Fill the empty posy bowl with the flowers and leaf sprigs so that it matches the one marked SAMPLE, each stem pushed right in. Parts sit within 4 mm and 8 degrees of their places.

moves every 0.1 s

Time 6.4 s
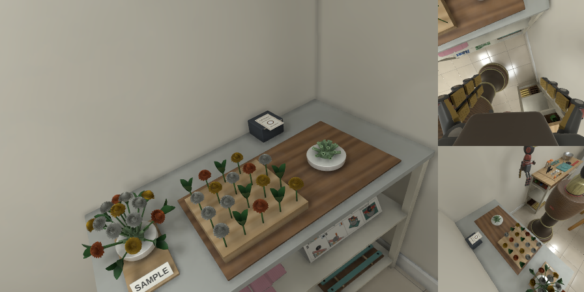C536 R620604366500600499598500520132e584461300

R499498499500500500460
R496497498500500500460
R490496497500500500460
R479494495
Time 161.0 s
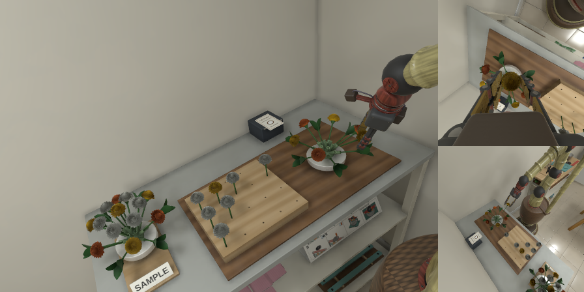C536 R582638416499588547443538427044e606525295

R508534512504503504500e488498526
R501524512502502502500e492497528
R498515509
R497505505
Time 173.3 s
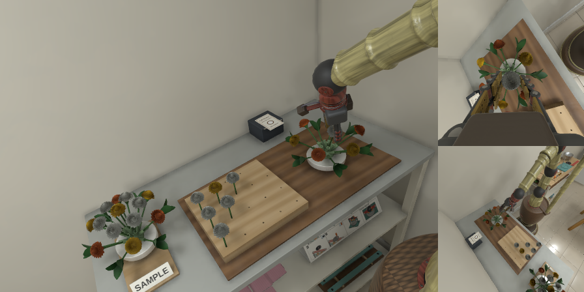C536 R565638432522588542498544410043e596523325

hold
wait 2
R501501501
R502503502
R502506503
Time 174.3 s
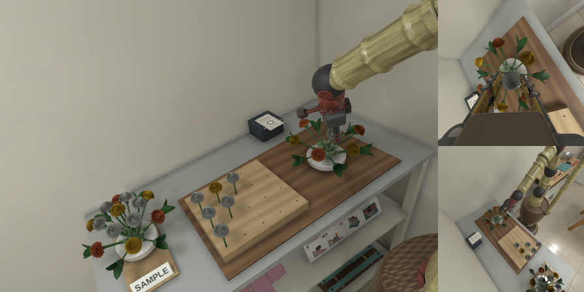C536 R565642434522588542498544410043e595523328

hold
hold
R501501500
R501504502
R501507504
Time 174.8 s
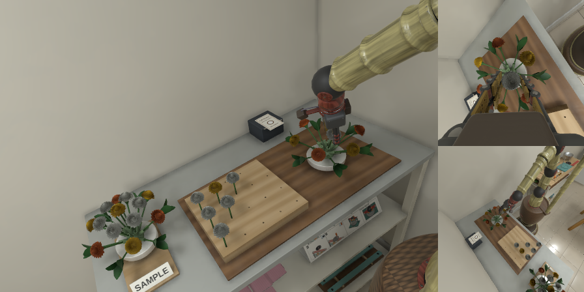C536 R565643435522588542498544410043e594524329

R501508504
R502507503
R502505502
hold
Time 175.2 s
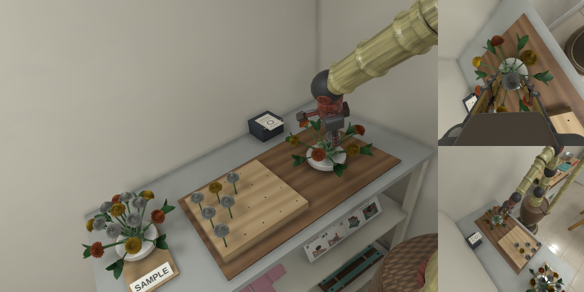C536 R565646436522588542498544410043e593524332

hold
R501501500500500500511
hold
hold
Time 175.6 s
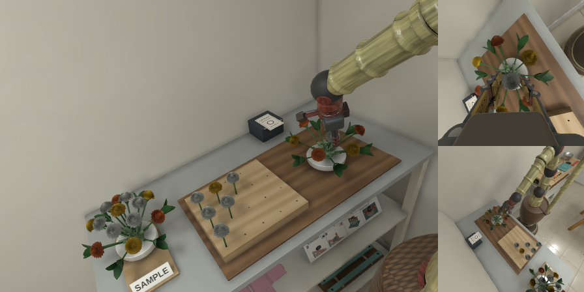C536 R565646436522588542498544410043e592525332

hold
hold
hold
hold
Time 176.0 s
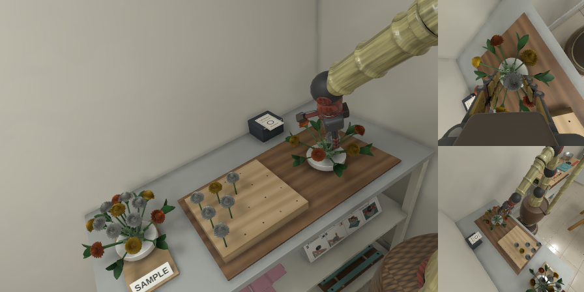C536 R565647436522588542498544410055e592525333

hold
R501495498
R499491496
R496484492
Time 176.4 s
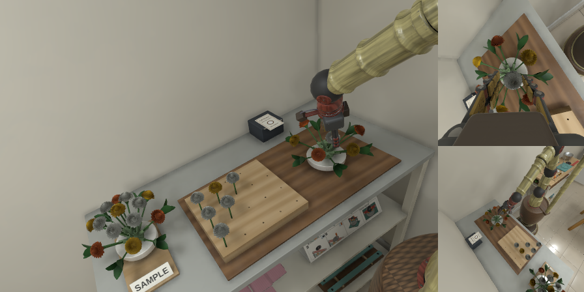C536 R565645436522588542498544410055e593524331

R492479487
R481480483499499500500
R468487479497498499500
R456495478495495498500
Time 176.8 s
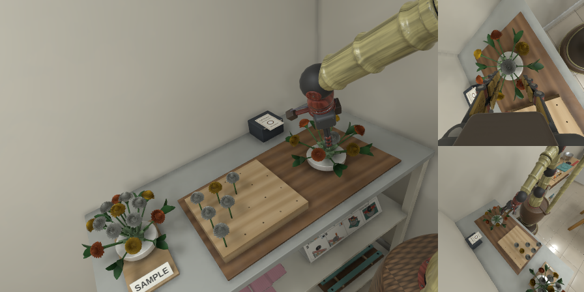C536 R555638428522588541500542409055e594523327

R449501476492492497500
R447503475491490497500
R446503475490490497500
R446503475489489497500
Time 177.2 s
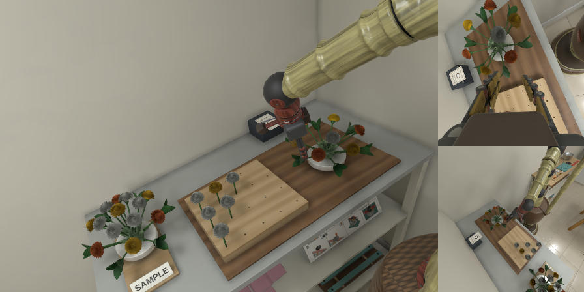C536 R532640419522592533515531406055e586524333

R446503474489489498500
R446504474490489498500
R446503475490489499500
R445503475489488499500
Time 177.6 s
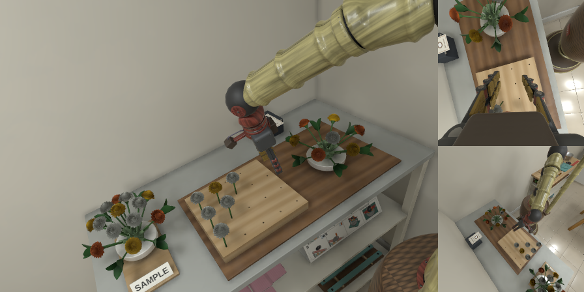C536 R509642409520595523530516406055e574526339

R445503475489488499500
R445504475490489499500
R446505475491490500500
R450506476492491501500
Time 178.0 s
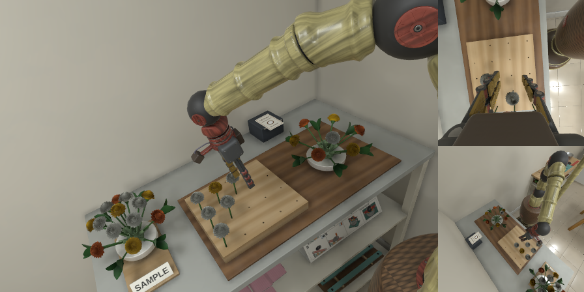C536 R486644400519597513544504410055e559531343

R456507479495494501500
R466506484497497501500
R477505489
R489503494
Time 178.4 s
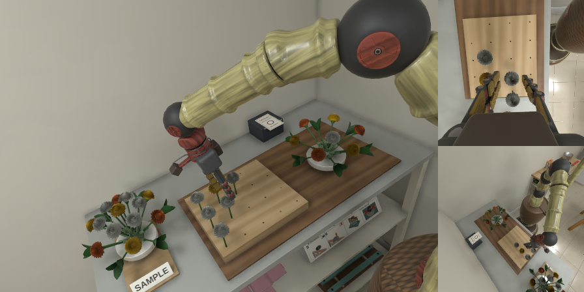C536 R473647395519598511548500412055e549536345

hold
hold
R501498499
hold
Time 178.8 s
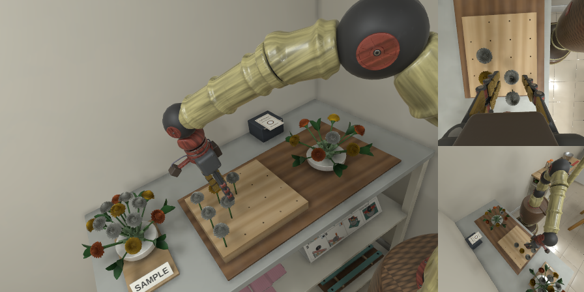C536 R472647394518598510548501412055e548536345

hold
hold
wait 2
R502504499
R503511499500500499500
